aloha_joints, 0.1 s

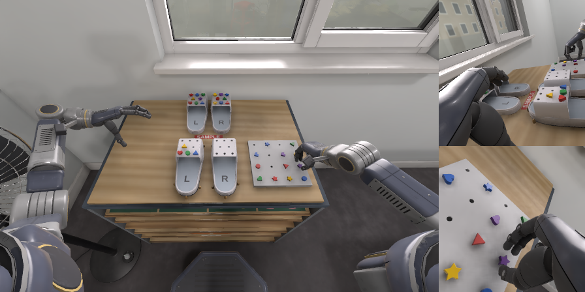R joints 84 67 -102 105 51 -49 23, 469 -317 52, 1 0 -100, 99 14 1, 22, tips 15 28 125, 24 66 126, 6 66 126, -10 41 66, -22 39 59. L joints 48 58 -38 42 105 -99 -66, 543 297 156, -8 -65 -76, -52 68 -52, 96, tips 15 23 117, 21 -116 118, 4 -117 119, -12 -117 115, -28 -114 95. Torso joints 542. Base. Head 0 52. Camera 109 0 622, 61 0 -79, 0 -100 0
[0.846, 1.009, -0.666, 0.741, 1.834, -1.732, -1.145, 1.00, 0.015, 0.023, 0.117, 0.021, -0.116, 0.118, 0.004, -0.117, 0.119, -0.012, -0.117, 0.115, -0.028, -0.114, 0.095, 1.469, 1.172, -1.787, 1.838, 0.884, -0.858, 0.396, 0.23, 0.015, 0.028, 0.125, 0.024, 0.066, 0.126, 0.006, 0.066, 0.126, -0.010, 0.041, 0.066, -0.022, 0.039, 0.059, 0.542, 0.000, 0.000, 0.000, -0.003, 0.906]

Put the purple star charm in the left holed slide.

[0.846, 1.009, -0.666, 0.741, 1.834, -1.732, -1.145, 1.00, 0.015, 0.023, 0.117, 0.021, -0.117, 0.117, 0.004, -0.117, 0.119, -0.012, -0.117, 0.115, -0.028, -0.114, 0.095, 1.473, 1.152, -1.803, 1.826, 0.862, -0.844, 0.394, 0.24, 0.016, 0.028, 0.124, 0.024, 0.066, 0.126, 0.006, 0.066, 0.126, -0.010, 0.041, 0.066, -0.021, 0.039, 0.059, 0.542, 0.000, 0.000, 0.000, -0.003, 0.907]
